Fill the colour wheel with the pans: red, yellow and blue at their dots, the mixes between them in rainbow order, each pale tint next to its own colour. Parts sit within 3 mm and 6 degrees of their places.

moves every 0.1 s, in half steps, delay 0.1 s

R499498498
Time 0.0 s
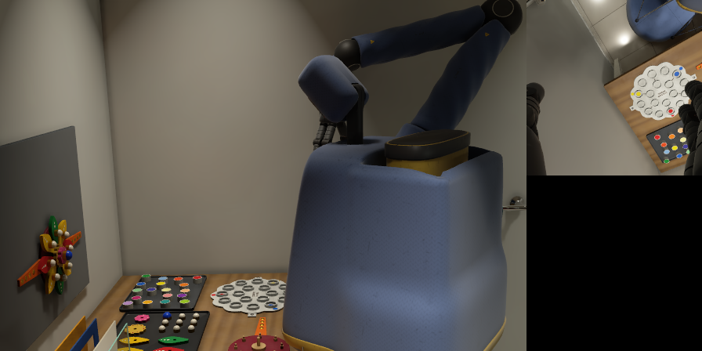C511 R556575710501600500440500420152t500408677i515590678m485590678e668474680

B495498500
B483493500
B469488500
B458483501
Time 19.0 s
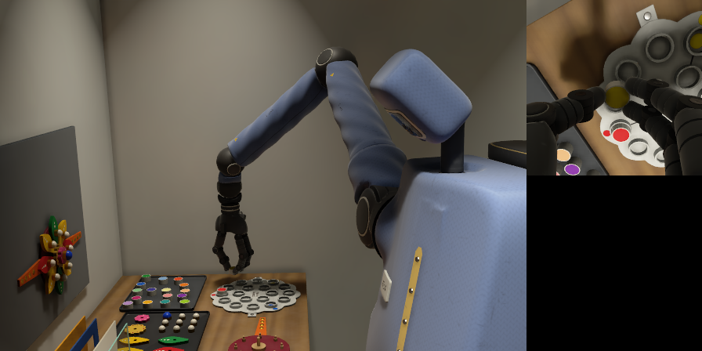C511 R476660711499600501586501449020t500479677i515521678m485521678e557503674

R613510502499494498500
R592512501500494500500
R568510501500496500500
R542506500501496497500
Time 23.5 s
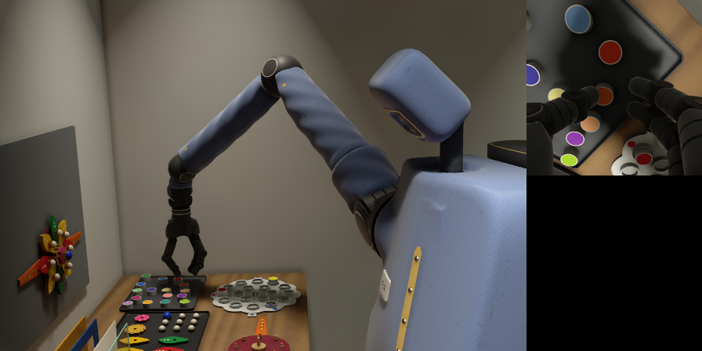C511 R431662710501600500583500556031t500472677i515526678m485526679e517508666

R397500496501458502500e435572509
R401502499499458503500e439578511
R405504497499456503500e431572497
R420504495501456502500e429556482
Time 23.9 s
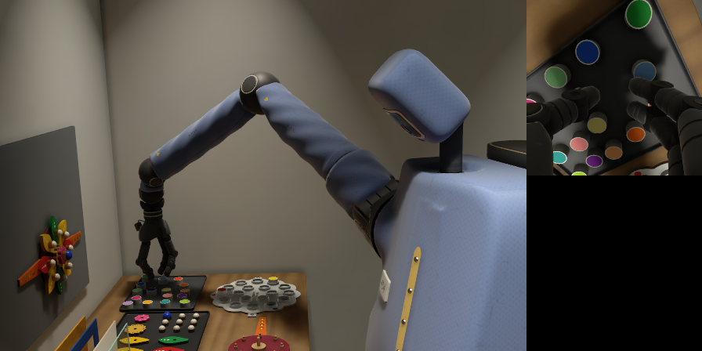C511 R409663710501600499561500579031t500472677i515526678m485526679e502519665

R439506495501460502500
R462502495501472502500
R482500497501484502500
hold
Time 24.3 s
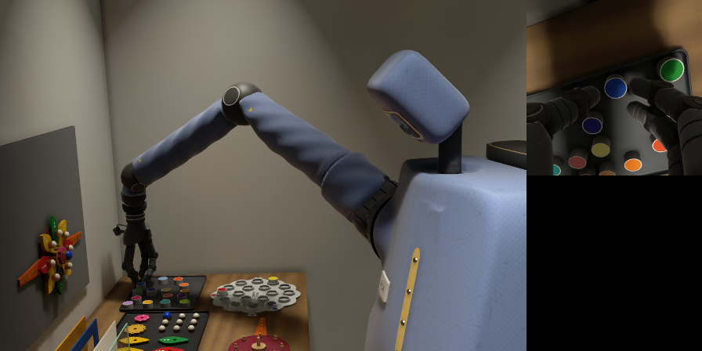C511 R397665710501600500540500592031t500472677i515526678m485526679e490525660

R502496499501498502500
hold
hold
R503496498
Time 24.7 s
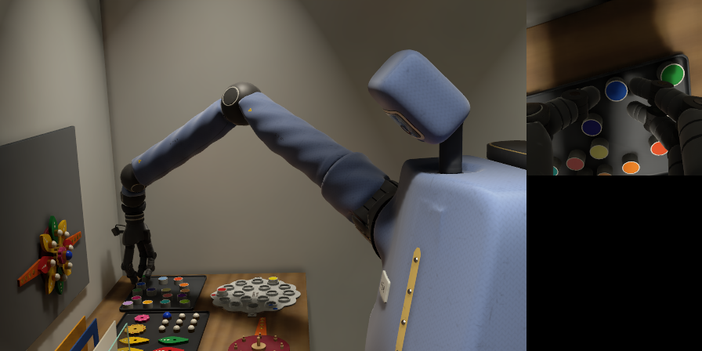C511 R397665710500600500538500593031t500472677i515526678m485526679e489525660

hold
R504496500
R506496499
hold
hold
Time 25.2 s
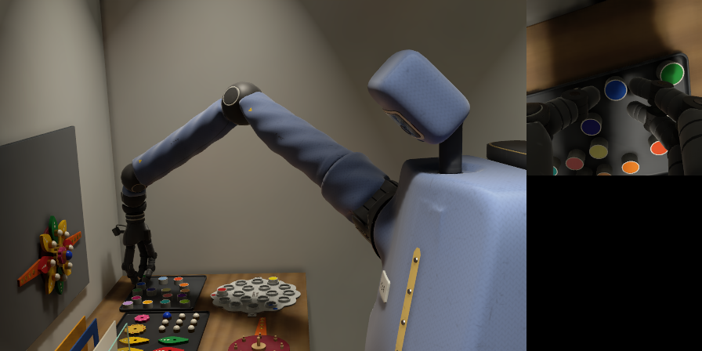C511 R397665710500600500538500593031t500472677i515526678m485526679e490525660

hold
R502502499
R503508498
R503514498
R503518498
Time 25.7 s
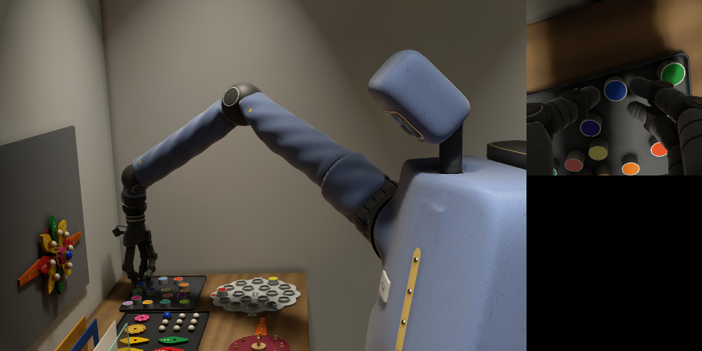C511 R397666710500600500538500593031t500472677i515526678m485526679e490526660

R503516498
R503512498
hold
hold
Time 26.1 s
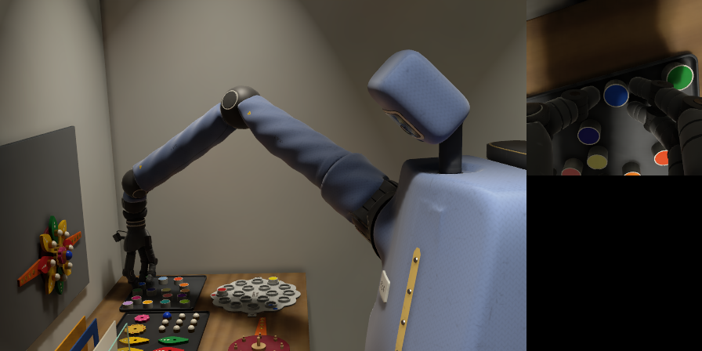C511 R397670710500600500538500593031t500472677i515526678m485526679e489528661

R502496499
hold
Rt500505500i500496500m500495500
Rt500506500i500495500m500494500
Rt500506500i500495500m500494500
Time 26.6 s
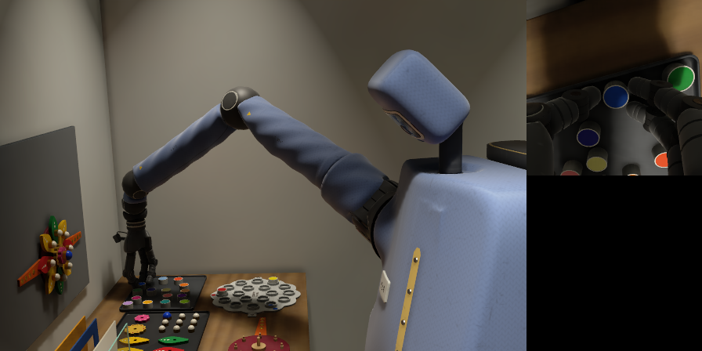C511 R397670710500600500538500593027t500475677i515524678m485524679e489528661

Rt500506500i500495500m500494500
Rt500502499i500499499m500498499
Rt500504498i500497499m500496498
Rt500507497i500495498m500494497
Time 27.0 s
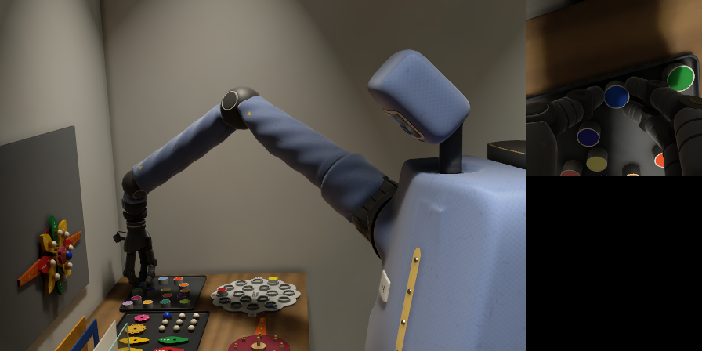C511 R397670710500600500538500593021t500477677i515521678m485521679e489528661

Rt500509497i500494498m500493498
R503494498
R503488498
R503480498m500493498
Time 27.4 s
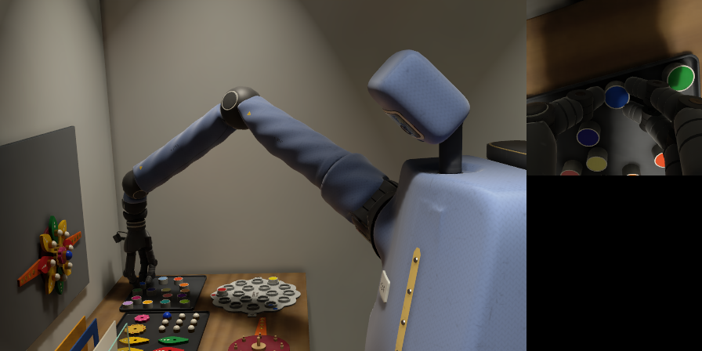C511 R398670710500600500538500593020t500478677i515521678m485521678e489528661

R503468498
R507458496
R523456488500506500500
R544462480500512500500
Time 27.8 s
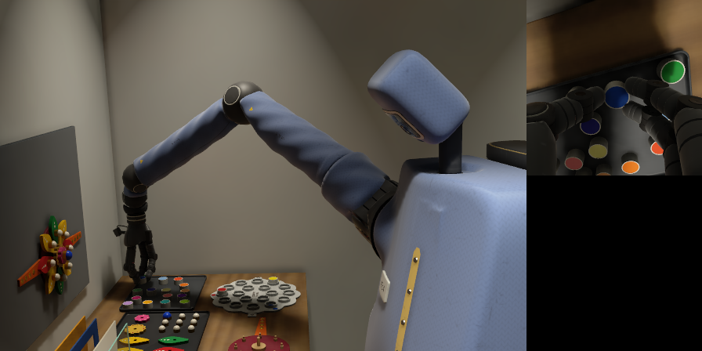C511 R398664710500600500538500592020t500478677i515521678m485521678e491525660

R569474470500514500500
R586484464499514498500
R593494460499514498500e570474528
R595496459499514498500e570478528
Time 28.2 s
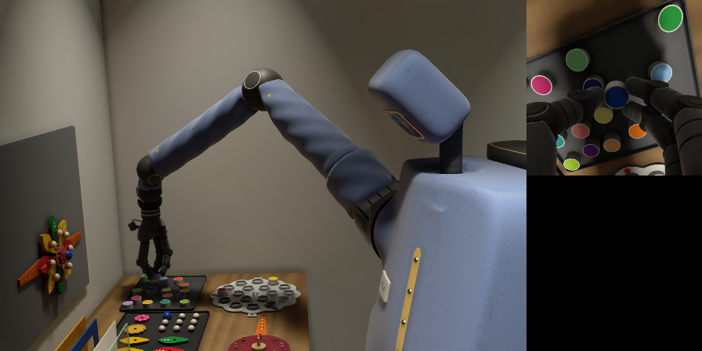C511 R413660703500600500547500588020t500478677i515521678m485521678e504516665

R596496458499514498500e572480527
R597496460499514498500e574484526
R599498459499514498500e573484521
R604498456499516498500e576484517
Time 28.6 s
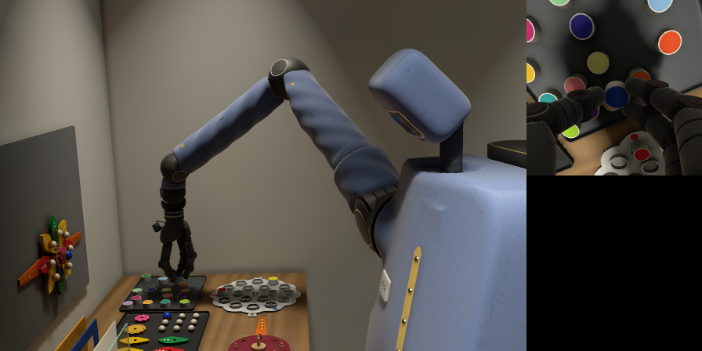C511 R433660695499600500556500583020t500478677i515521678m485521678e522510670

R608496454499516498500e577482515
R609496453499516498500e576480510
R611496452499516498500e575478504
R614498452499518498500e573476498
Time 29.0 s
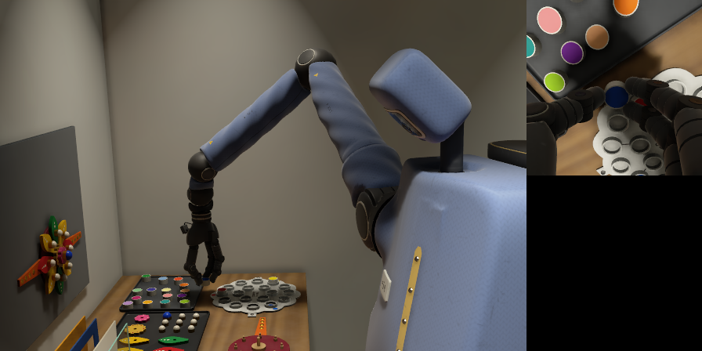C511 R455660685499600500565501576020t500478677i515521678m485521678e541504673

R614498452499518498500
R612500453499516498500
R612502453499516498500
R610506454499516498500
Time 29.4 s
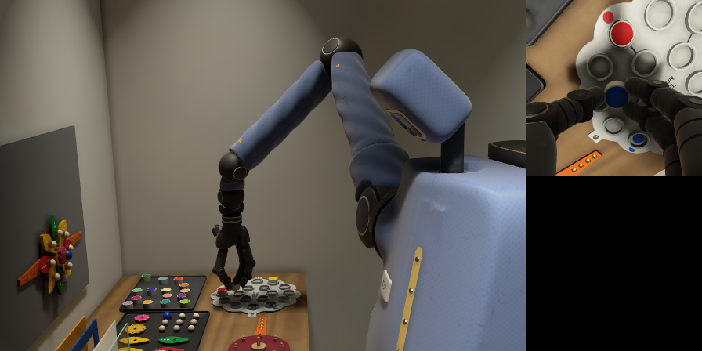C511 R478660675499600500574501567020t500478677i515521678m485521678e558498671

R604508456499516498500
R585510463499516498500
R565512472499516498500
R541510482499512498500
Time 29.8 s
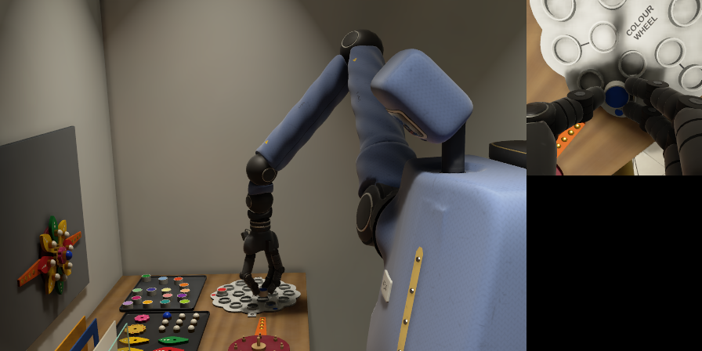C511 R498663667499600500582501558020t500478677i515521678m485521678e571493668

R520504490
hold
R502498499
hold
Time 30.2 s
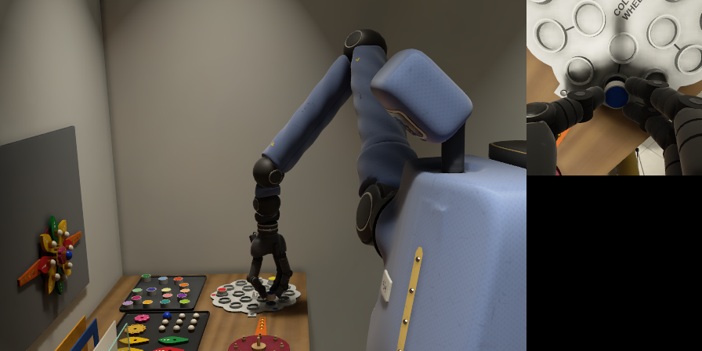C511 R502664665500600500584500554020t500478677i515521678m485521678e574493668

hold
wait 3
R499498498
hold
hold
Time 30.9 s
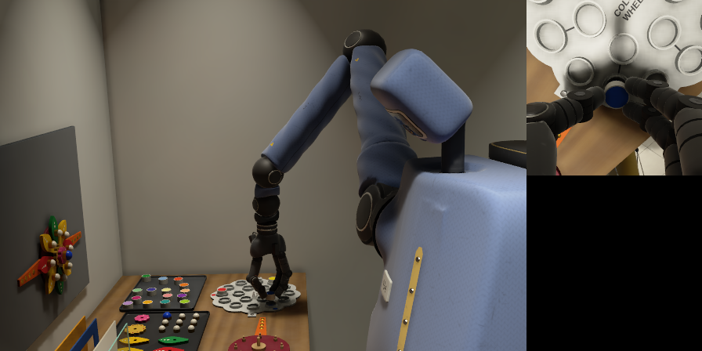C511 R502664665500600499584500554020t500478677i515521678m485521678e573493668

hold
R503502498
R502508496
R502514496
R503518498
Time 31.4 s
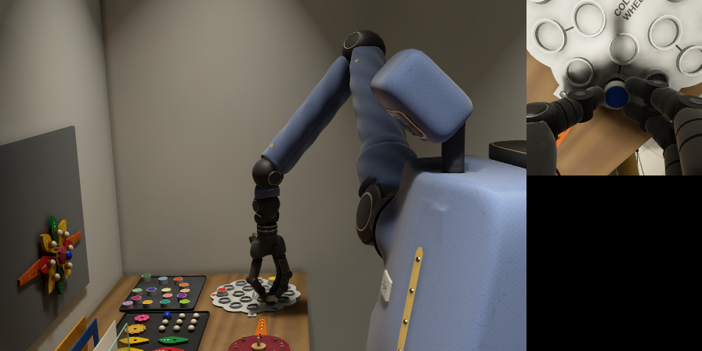C511 R502665665500600500584500554020t500478677i515521678m485521678e573494669

R503516498
R502510499
hold
R501500497
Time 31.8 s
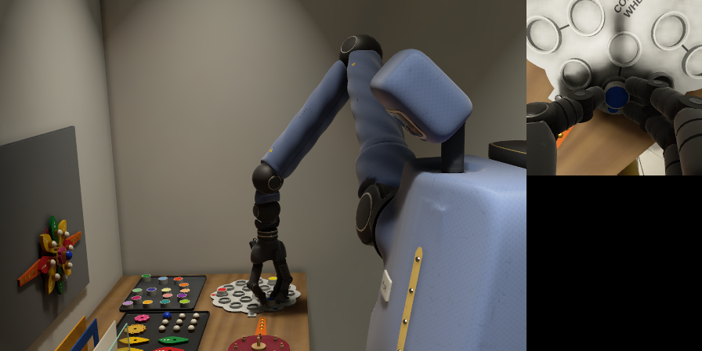C511 R502669665500600499584500554020t500478677i515521678m485520678e571496670

hold
hold
Rt500504499i500497499m500497499
R501496497t500499500i500499500m500499500
R502492499t500499500i500502500m500502500
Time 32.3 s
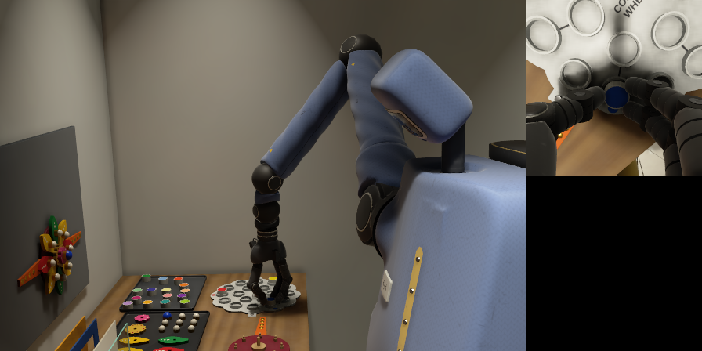C511 R502669665500600500584500554020t500478677i515521678m485521678e571497671

R502484499t500498500i500503500m500503500
R496474498501502502500t500497500i500504500m500504500
R485466498t500497500i500504500m500504500
R459470501t500497500i500502500
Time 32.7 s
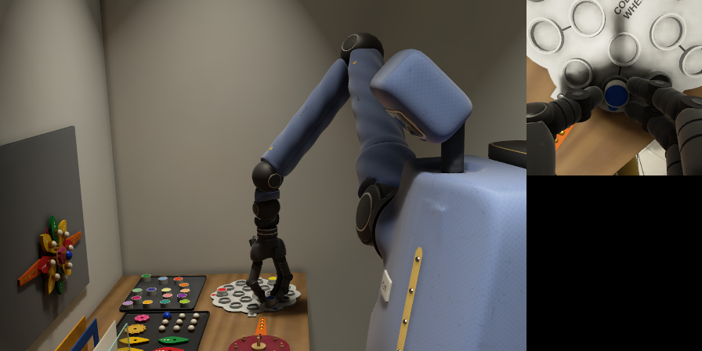C511 R501666665500600500584500554026t500475677i515523678m485523678e572495669

R430476505500502500500i500501500
R405486506500504500500e436524518
R389494506500504500500
R384498505500504500500
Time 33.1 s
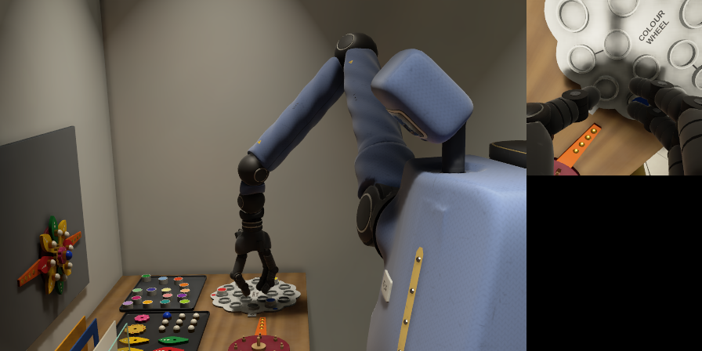C511 R488662666500600500585500553031t500473677i515526678m485526678e565496670

R384498505
R384496505501502502500
R385496506501504502500
R386498505e414542508
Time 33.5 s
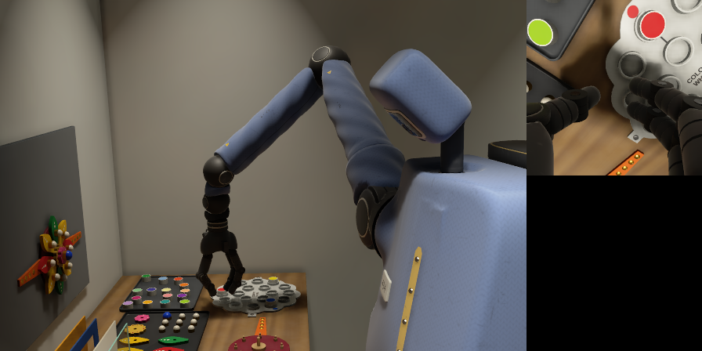C511 R463662668501600500586500551031t500472677i515526678m485526678e548504674

R389500506499502503500e412540502
R393502504499502503500e416542500
R398506505501504502500e429564515
R414506505e441564515
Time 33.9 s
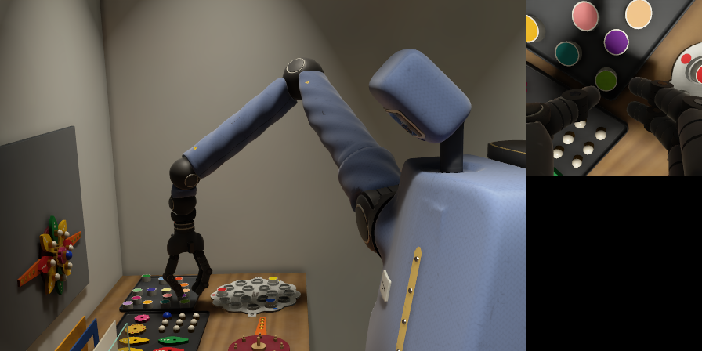C511 R439662670501600499587500549031t500472677i515526678m485526678e530512674

R435506504501504502500
R459502501
R480500498
R495498499
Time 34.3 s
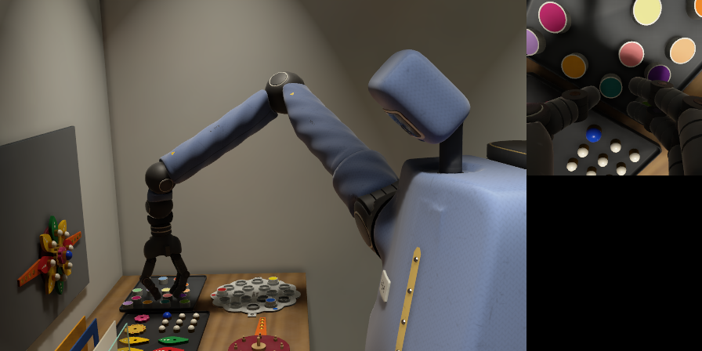C511 R424665671501600500589499546031t500472677i515526678m485526678e518520674

hold
R502496499499500503500
hold
hold
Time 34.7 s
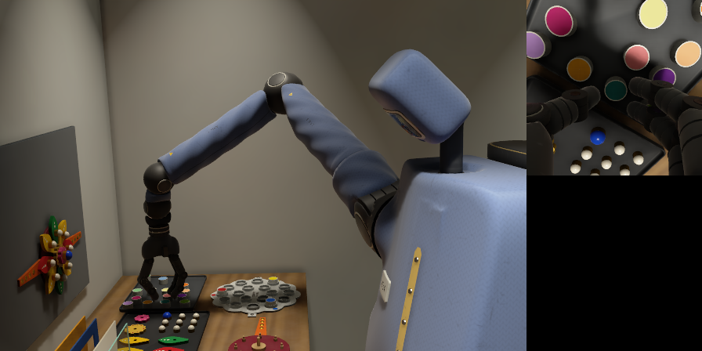C511 R423665671500600500589500547031t500472677i515526678m485526678e518520675

R503504498
R503510498
R503516498
R502518499
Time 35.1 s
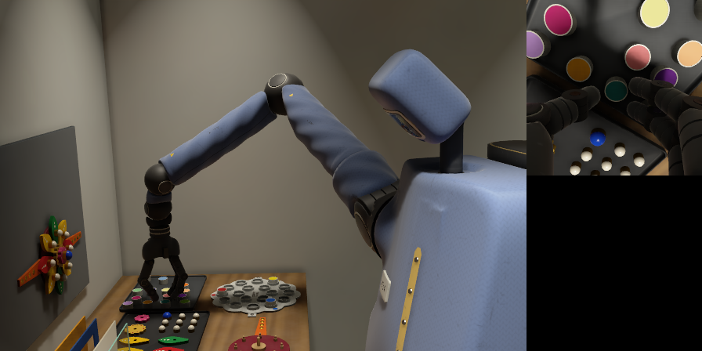C511 R423666671500600500589500547031t500472677i515526678m485526678e518521675

R501516497
R501510497
hold
R503498498
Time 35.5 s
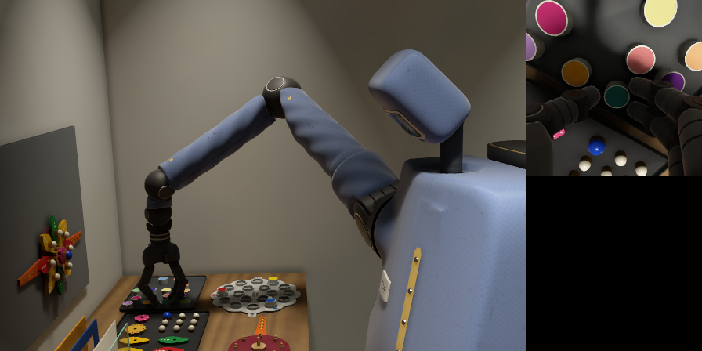C511 R423670671500600499589500547031t500472677i515526678m485526678e517523676

hold
hold
Rt500505500i500496500m500495500
Rt500506500i500495500
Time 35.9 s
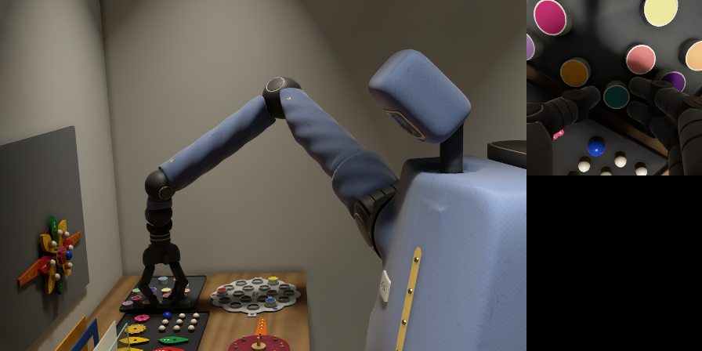C511 R423670671500600499589501547031t500473677i515525678m485526678e517523676

Rt500506500i500495500m500495500
Rt500506500i500495500m500494500
Rt500502499i500499500m500499500
Rt500505498i500497499m500497499
Rt500507497i500495498m500495498
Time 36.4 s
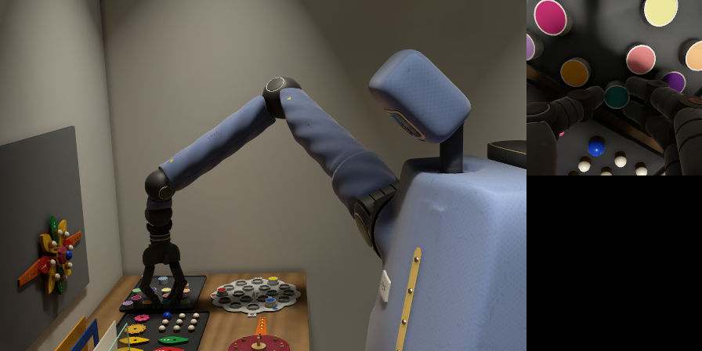C511 R423670671500600499589501547021t500478678i515522679m485522679e517523676

Rt500509496i500494497m500493497
Rt500508497i500494498
R502488499t500509497i500493498
R503480498
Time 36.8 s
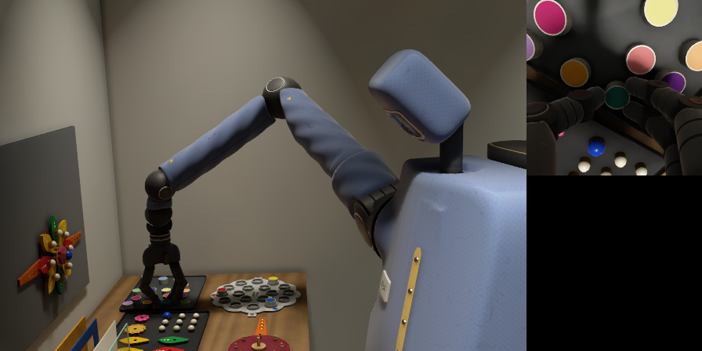C511 R423670671500600499589501547020t500479676i515521678m485521678e517523676

R503468498
R508460498
R525458499500502500500
R548464502502504499500
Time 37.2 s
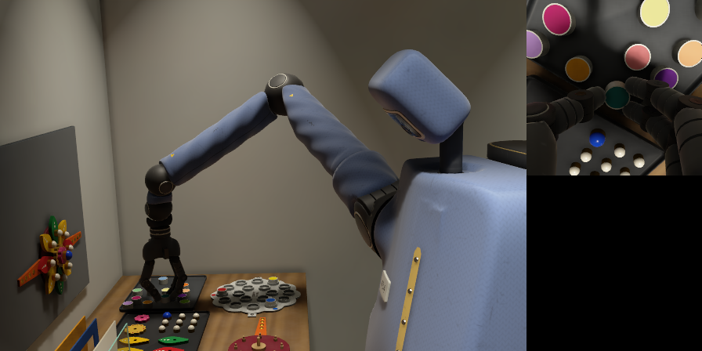C511 R424665671499600500589501547020t500479676i515521678m485521678e519520675

R571476502500504500500e551476507
R586486504500504500500e561476508
R598492504500506500500e570482511
R600494503499506498500
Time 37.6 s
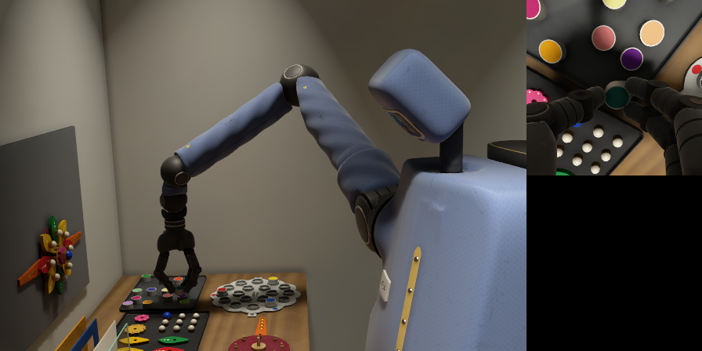C511 R437660672499600500590501544020t500479676i515521678m485521678e532514677

R604496502501506497500
R613496505501506497500
R620496505
R624496504500506500500
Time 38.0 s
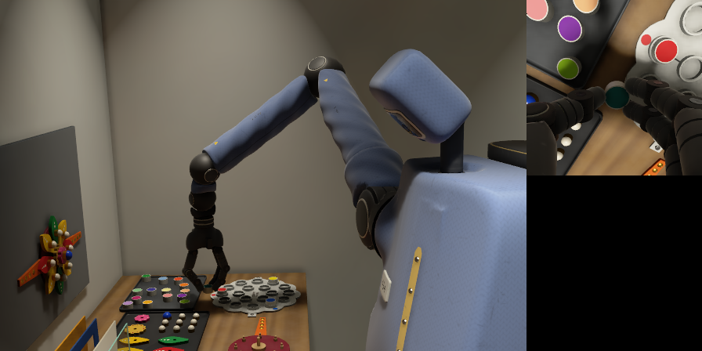C511 R458660672499600500592500540020t500479676i515521678m485521678e549509678

R624498504500506500500
R624500504499506498500
R622502506501506497500
R618508506501506497500e565468477
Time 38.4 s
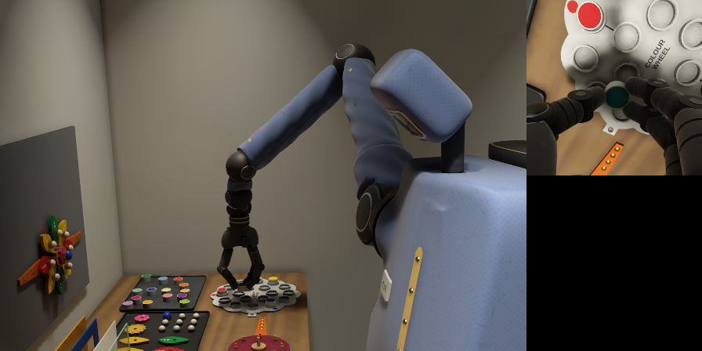C511 R484660673499600500593501536020t500479676i515521678m485521678e569501674

R610510504499506498500
R590512502499506498500
R567514502
R539510502502504499500
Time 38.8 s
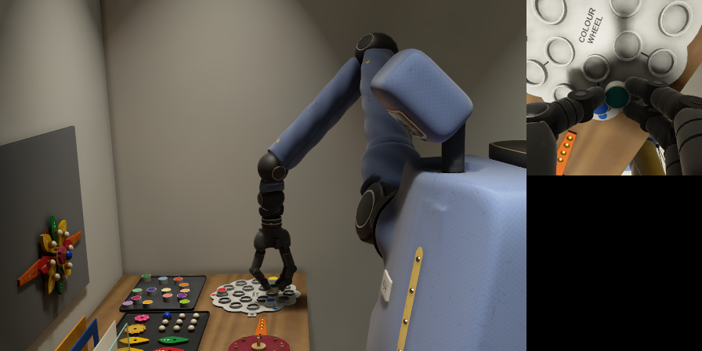C511 R507663674499600500595501532020t500479676i515521678m485521678e583496669

R519506500
hold
hold
R501498497
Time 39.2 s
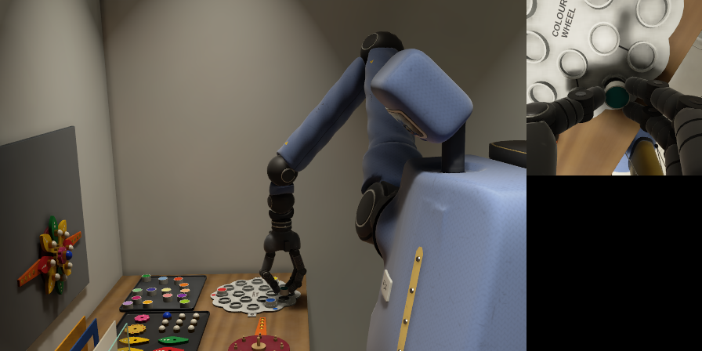C511 R512665675499600500595500530020t500479676i515521678m485521678e585495668

R501502497
R500508496
R500512496
R501514497
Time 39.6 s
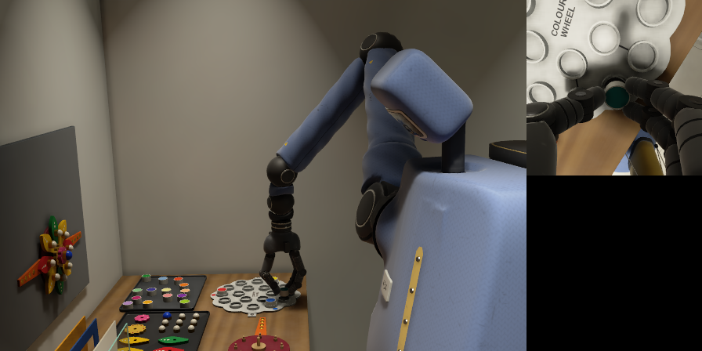C511 R512666674500600500595500530020t500479676i515521678m485521678e585496669

R499514498
R500510500
R502504499
hold
